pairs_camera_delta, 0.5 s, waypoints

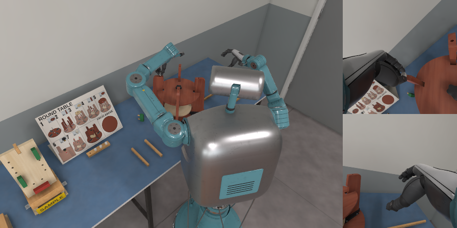R 327 -320 1538, -60 31 74, -13 -95 29, 81, tips 15 -2 124, 21 95 126, 4 94 125. L -66 -250 1509, -1 72 70, 67 52 -52, 6, tips 14 -35 124, 22 -59 126, 4 -51 124. Base. Camera 1216, 2 -72 -70

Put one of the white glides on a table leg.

R: position x=+0 y=+0 z=+0 grip=-1 thumb thumb_x=+0 thumb_y=+0 thumb_z=+0 index index_x=+0 index_y=+0 index_z=+0 middle middle_x=+0 middle_y=+0 middle_z=+0 | L: position x=+0 y=+5 z=+4 grip=-6 thumb thumb_x=+2 thumb_y=-12 thumb_z=-3 index index_x=-1 index_y=+11 index_z=-3 middle middle_x=+0 middle_y=+1 middle_z=+0
